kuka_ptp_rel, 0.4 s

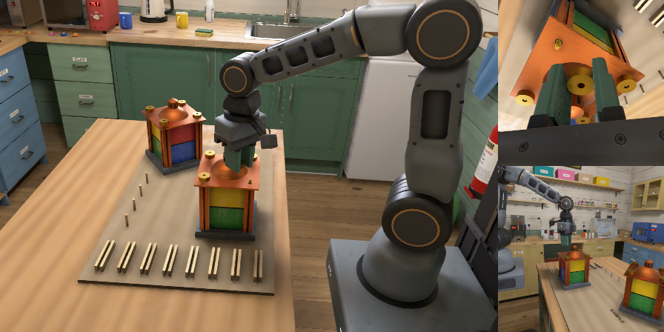R joints 23 1 117 1 62 -158, 391 -138 214, 1 1 -100, 71 70 1, 24. Torso joints 512. Base. Camera 363 598 649, 1 -86 -52, -100 -4 5

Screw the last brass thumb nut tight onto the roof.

PTP_REL {A1 1.72, A2 -2.82, A3 3.77, A4 -0.36, A5 -0.82, A6 -5.20}
GRIP(0.5)
